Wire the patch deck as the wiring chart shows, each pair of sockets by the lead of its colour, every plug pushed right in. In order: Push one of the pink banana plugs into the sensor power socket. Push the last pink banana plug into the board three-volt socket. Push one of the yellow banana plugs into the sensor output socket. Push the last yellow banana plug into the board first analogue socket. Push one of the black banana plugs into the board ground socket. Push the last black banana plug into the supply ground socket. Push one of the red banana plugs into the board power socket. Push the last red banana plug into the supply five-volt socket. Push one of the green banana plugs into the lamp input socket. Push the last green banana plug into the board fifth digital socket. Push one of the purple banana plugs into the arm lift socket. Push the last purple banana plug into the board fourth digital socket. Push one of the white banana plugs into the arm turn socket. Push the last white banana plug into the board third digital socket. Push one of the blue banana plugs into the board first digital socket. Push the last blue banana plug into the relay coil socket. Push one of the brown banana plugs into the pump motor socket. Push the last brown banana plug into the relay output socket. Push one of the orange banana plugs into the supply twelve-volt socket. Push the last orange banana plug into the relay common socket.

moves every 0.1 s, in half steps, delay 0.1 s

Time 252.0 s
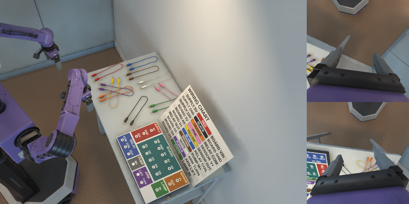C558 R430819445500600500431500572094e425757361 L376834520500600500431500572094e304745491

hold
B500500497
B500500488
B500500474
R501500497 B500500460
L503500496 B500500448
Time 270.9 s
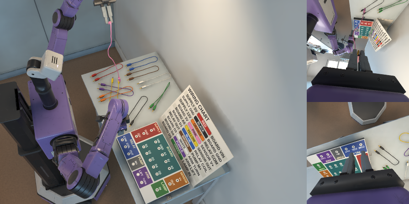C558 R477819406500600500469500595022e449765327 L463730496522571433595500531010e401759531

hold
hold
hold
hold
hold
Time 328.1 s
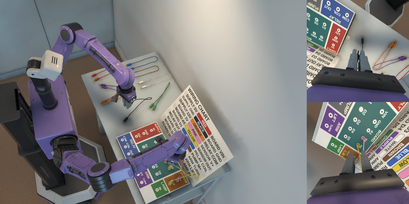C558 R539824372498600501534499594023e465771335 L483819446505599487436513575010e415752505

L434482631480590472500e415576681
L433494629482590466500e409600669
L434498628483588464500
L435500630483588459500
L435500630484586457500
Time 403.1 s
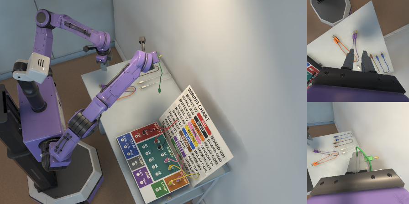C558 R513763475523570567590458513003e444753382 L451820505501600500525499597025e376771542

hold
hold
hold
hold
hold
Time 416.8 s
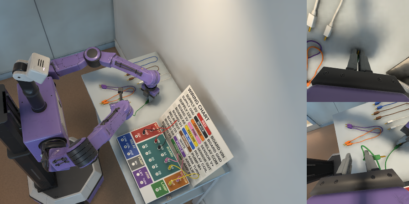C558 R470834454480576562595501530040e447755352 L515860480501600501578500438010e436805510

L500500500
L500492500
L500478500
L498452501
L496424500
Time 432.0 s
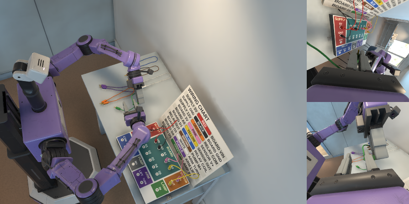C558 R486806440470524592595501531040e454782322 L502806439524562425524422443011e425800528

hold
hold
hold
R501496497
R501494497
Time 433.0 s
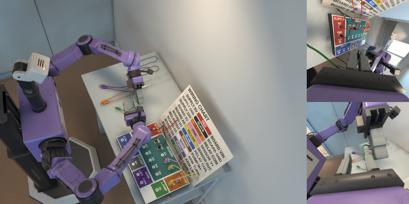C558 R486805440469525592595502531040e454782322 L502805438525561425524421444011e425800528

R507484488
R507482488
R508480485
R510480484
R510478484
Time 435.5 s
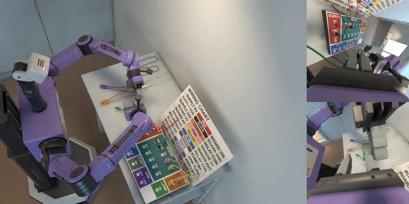C558 R487803437471555578595503532040e449768330 L502802437526556422525418449013e425800528

R509480491521504501500
R509478491529504504500
R509476491538506506500
R509476491544506508500
R511474490547506511500
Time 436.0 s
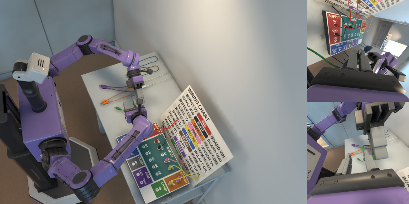C558 R487802437468541585594504533040e450772326 L502801436527557422526418449012e425800528

R510474489549506510500
R512474488549506510500
R512474488547508511500
R515474484543508511500
R515476484537508509500
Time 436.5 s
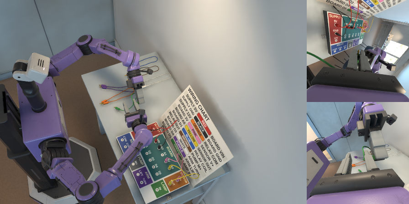C558 R486800438466511593594503534040e454785320 L502801436526558423527419448011e426799527

R515476484531508505500
hold
R515480484511508499500
R515482484499508494500
R516484486489508490500
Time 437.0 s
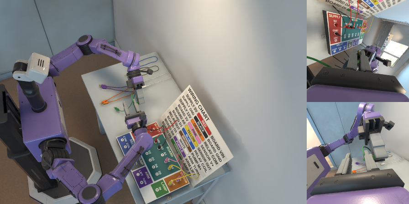C558 R486799437465498594594504535040e456790319 L502801436526558423526419448012e426799527

R516488486480508485500
R516488486472508482500
R516490486466508480500
R515490484461506479500
R515490484458506478500e474446515
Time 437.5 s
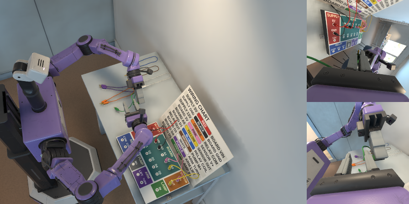C558 R486800437466521591594504534040e453782321 L502801436527555421525417450011e425800528

R516490483457506478500
R516488483458506478500
R516486483461508479500
R516486483468508480500
R517482485477508484500
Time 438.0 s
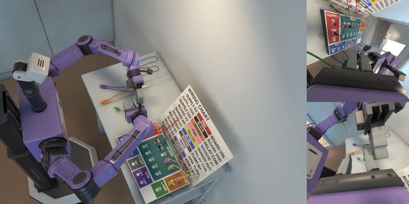C558 R487801436468548582594505534040e451773326 L502801436526555421525417451013e425800528

R517482485487506486500
hold
R515478484500506491500
R513476485506508493500
R513474485511508495500
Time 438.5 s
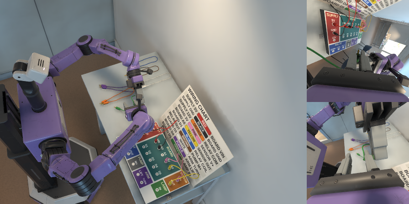C558 R487802436469556577594505534040e449768330 L502801436526555421525417450014e425800528

R514474487516508497500
R514472487521508497500
R514472487524508500500
R514470487527508501500
R516470486531508501500
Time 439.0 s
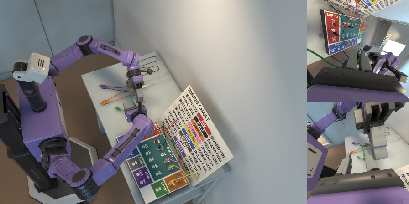C558 R487801436468547582594505534040e450771327 L502800436527556421526417450013e426800528

R516470486535508503500
R517470485539510504500
R516468483545510505500
R516468483548510508500
R518468483545510505500
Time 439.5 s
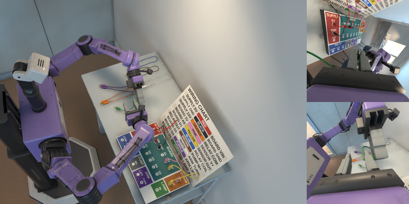C558 R487800437465524590594505535040e453779322 L502800436527556421526417450011e426800527

R518472483532510503500
hold
R498500501497500499500 L498500501500500500500
hold
hold
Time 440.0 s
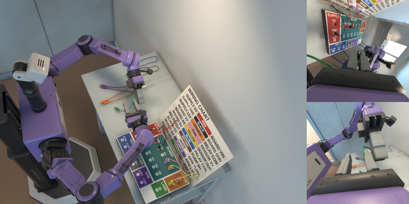C558 R486799437464512592593506536040e454786320 L502801436526557422527418449011e426799527

hold
hold
hold
hold
R498492496508500503500
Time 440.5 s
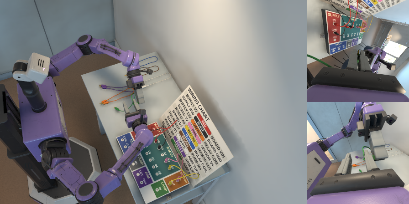C558 R486799437464514592593505535040e454784320 L502800436526557422527418449011e426799527

R495488494514500507500 L500500500
R494484492521500508500
R494484492524502509500
R494484492526502508500
R495486494523504507500
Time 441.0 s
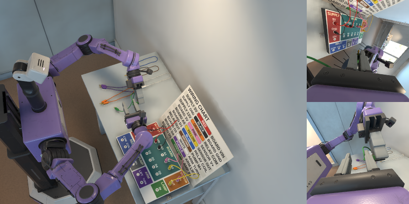C558 R486798436465504593593506535041e454787319 L501800435526558423528419449011e426798526

R496488495515510504500
R496490497504516498500
R496490497490520494500
R496494497480520490500
R496496497472518487500
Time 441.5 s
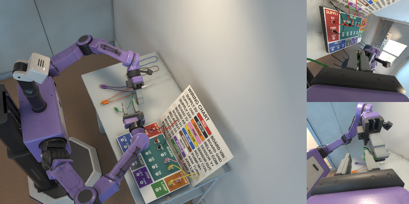C558 R485797437472502596596505528041e453790316 L501800434525556421527418450012e426799526

R496498497466512485500
R497498495464506484500
R498498492462498485500
R498496487465490486500
R498494486468484489500
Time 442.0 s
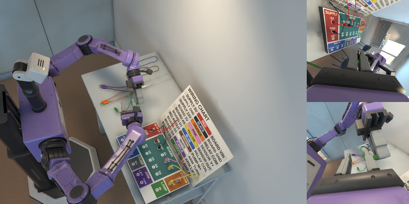C558 R485798437477527593597504523041e448781317 L501799435526555421527417451010e426799527

R498492486474480492500
R497490484483476497500
R495488485492474502500
R495484485503474505500
R496482486513476509500
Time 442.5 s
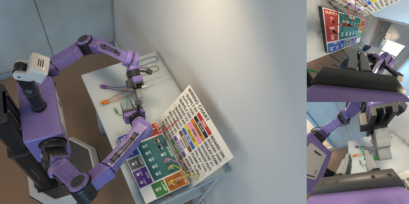C558 R484798435462540583592507539042e450774325 L501799435526555421527417451010e426799527

R496480486524480513500
R497480488534486515500
R497478488539492517500
R496478491543500515500
R496478491543506515500
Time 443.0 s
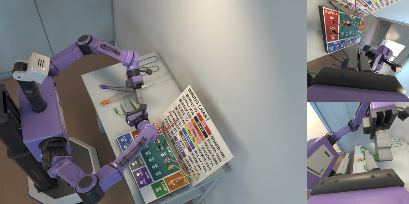C558 R483797434451522584587509549042e454779325 L501799434526556421528417451011e426799527

R497480495539512513500
R497480495536518510500
R498482496528524507500
R496482497521528501500
R497486499510528498500
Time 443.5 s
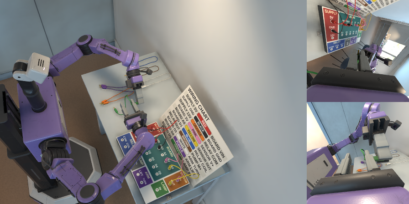C558 R483795434459498591591507541042e455787319 L501799434525555421527417451011e426799527

R497488499498528492500
R497490499488526488500
R497492499478522486500
R496494497470516483500
R497496495465510483500
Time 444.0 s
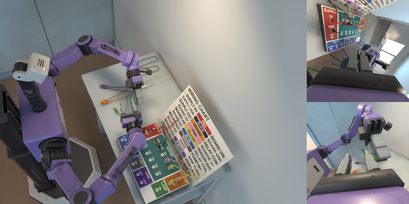C558 R483795436475505597597506525042e449788314 L501798434525555420528417452011e426799527

R498496492463504482500
R498496490461498483500
R497496488462490485500
R495494485465484488500
R495492485474478492500
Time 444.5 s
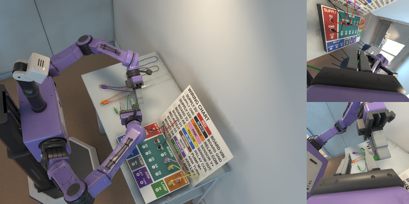C558 R483797435475532591597504525042e446777318 L500798434525555420527417452011e426799527

R496490482483476497500
R496486482494474501500
R496484482504474505500
R495482485515476508500
R495480485525480510500
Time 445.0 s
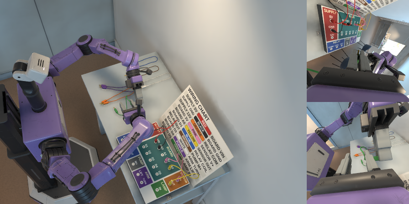C558 R483797434460539583591508540042e449773325 L501798434525555420527417451011e426799527

R496478486533486513500
R497478488535492514500
R495480489527496511500
hold
hold
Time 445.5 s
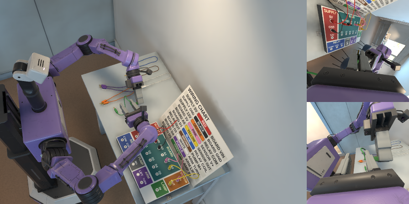C558 R483796433450519585587510549043e454780324 L501798434525555420527417451011e426799527

R497486493
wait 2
R498486492506500493500
R498486492509502487500
R499488494514506478500
R499488494518508472500
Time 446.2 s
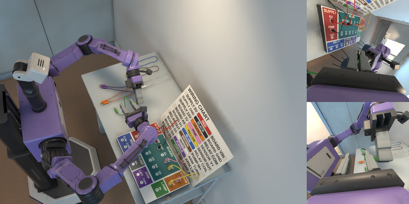C558 R483796433450519585587508549043e454780324 L501798434525555420527417451011e426799527

R501488493520510466500
R502486495522512463500
R505486496523512460500
R505486496525512459500
R505486496523512460500
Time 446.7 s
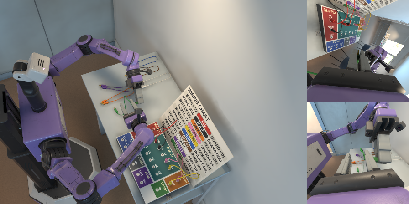C558 R483797434459518590589487543041e452782320 L501798434525554420528417452011e426799527

R504484494523512460500
R502484495521512466500
R501482493518510472500
R501484493512506479500
R500482491
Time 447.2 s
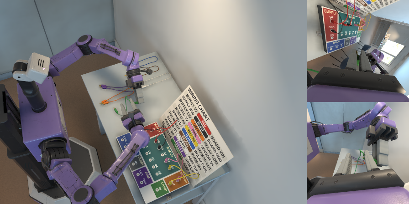C558 R484797434469515594586463534040e450786316 L501798434526555420528417452013e426799527

R500482491506502490500
hold
hold
hold
R499486494506502490500
R498492496508500483500
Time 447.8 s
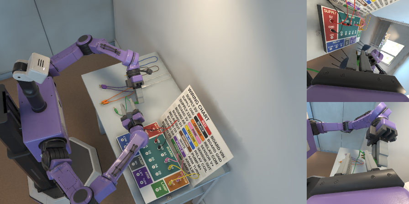C558 R484797434470515594585460533040e450787315 L501798434526555420528417452013e426799527

R497500499512500474500
R498504501515498466500
R496506502516496459500
R496506500516496455500
R497504499517494452500
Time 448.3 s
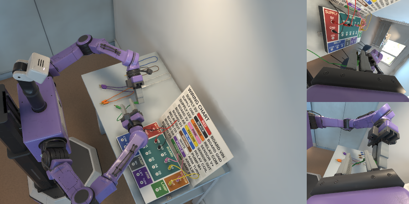C558 R484799435471514595579447532040e451788315 L501799435526556421527417451012e426799527

R499502498517494452500
R499498498517494452500
R498498496517494452500
R498496496517494452500
R497498495517494452500
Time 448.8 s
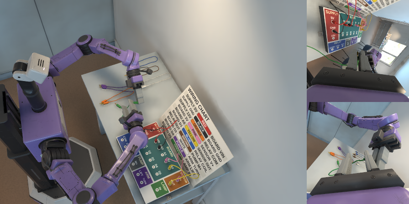C558 R484801436472514595556422528040e452791315 L501799435525556421527418450012e426799527

R497498495517494457500
R498498492516494459500
R502502490513494467500
R500504496509496476500
R500500500500500500500
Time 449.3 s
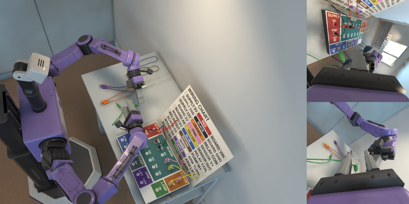C558 R484801435472513595534409523040e452793314 L502801436526557422527418449000e426799527

R498498501497502508500 L500500500
hold
hold
R500500500
hold
